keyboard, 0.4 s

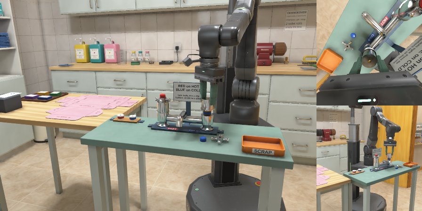R 175 235 889, 0 100 1, -46 -1 89, 43. Camera 1175, -1 27 96, 100 3 0

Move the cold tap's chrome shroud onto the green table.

> d8 r54 w2 x10
